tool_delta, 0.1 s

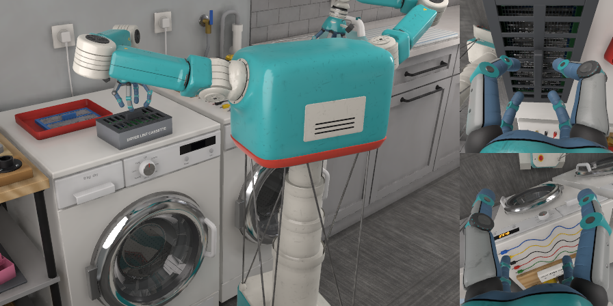R 351 462 1798, -19 98 -7, -91 -15 40, 126, tips 0 -72 124, 72 0 123, 0 72 123, -72 0 123. L -296 565 1537, 4 100 0, -100 4 4, 61, tips 0 37 122, 37 0 123, 0 -37 122, -34 0 123. Base. Camera 674, 1 43 90, 100 -1 0

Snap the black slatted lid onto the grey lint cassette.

Rt500500501m500500500r500500501 L504478459500501500501t500499500i501500500m500499501r497500500 B500500500
